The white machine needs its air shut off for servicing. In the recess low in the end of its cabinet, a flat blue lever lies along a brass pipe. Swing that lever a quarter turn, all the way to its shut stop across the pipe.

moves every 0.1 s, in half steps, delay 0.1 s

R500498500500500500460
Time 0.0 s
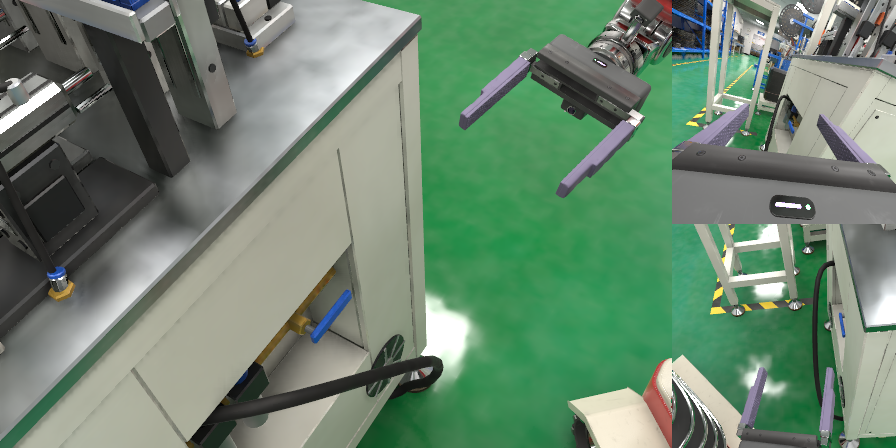C548 R538628388427507432432481571128

R497502493503504496460
R496510481506508489460
R494520470510514482460
R490528461513520476460
R487532456514522474460
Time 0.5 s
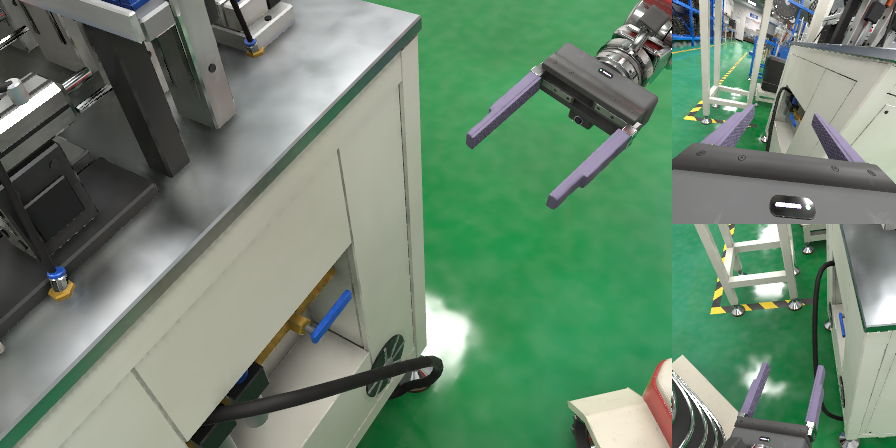C548 R537631383423518439437483576103

R485532456512522472460
R480534457510524471460
R478534457508526471460
R474536458508526473460
R469536463506526473460
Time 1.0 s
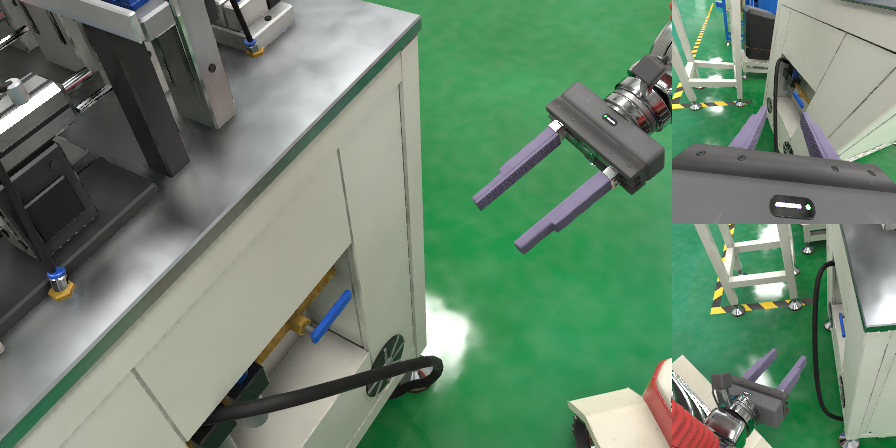C548 R532641371419544461452490587058

R464536466503528474460
R457534471503530476460
R452534476501532478464
R447532481500534482500
R444530486499534485500
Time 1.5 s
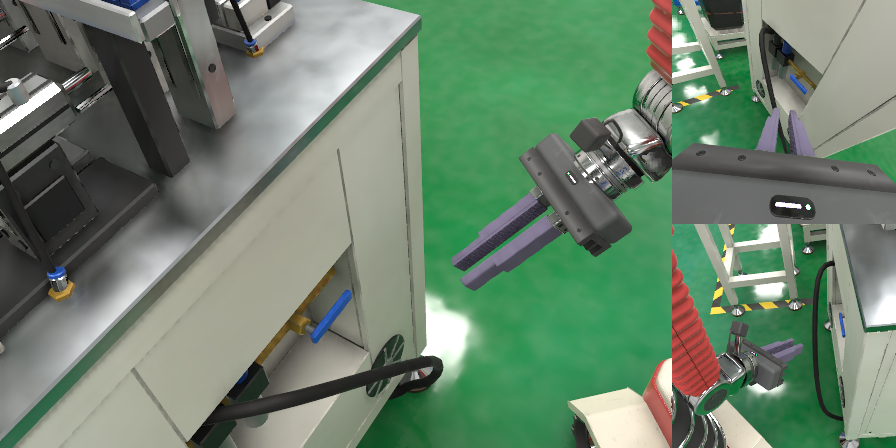C548 R521651363423562484476496597013

R442526494498532489500
R447518499498528491500
R454512503497522495500
R467508503498516498500
R479504504500512498500
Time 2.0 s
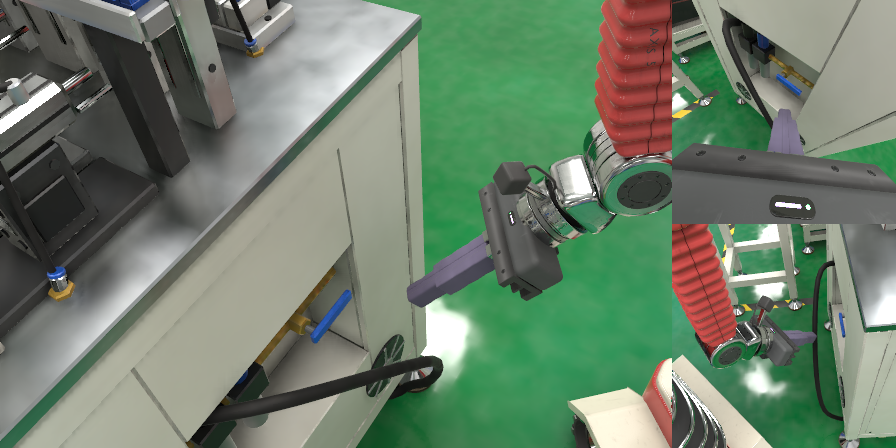C548 R507657362427568501501500600000

R489500504
hold
hold
hold
hold
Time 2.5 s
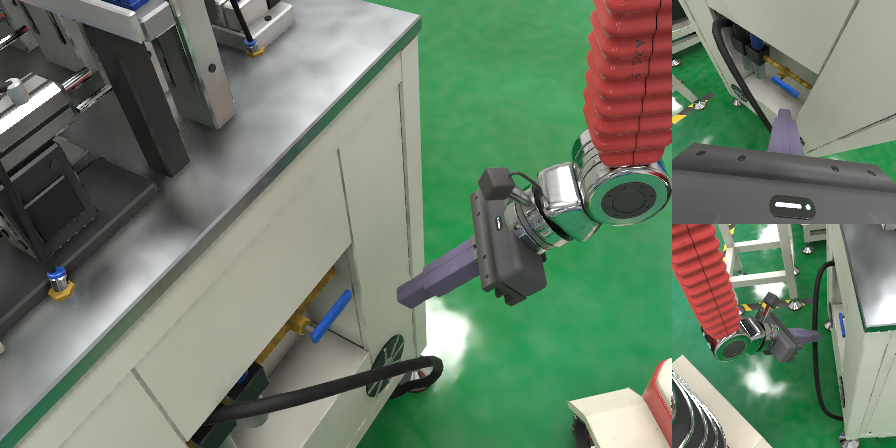C548 R505658362427568504505500600000

hold
R500496500
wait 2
R498498500
R481494502
R462492506
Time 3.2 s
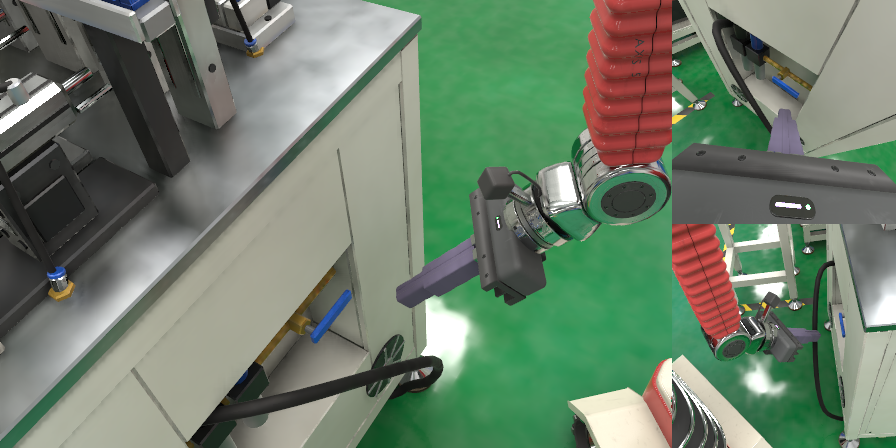C548 R504658362427568504505500600000

R447490509
R440490512
R445492511
R455496509
R466498507
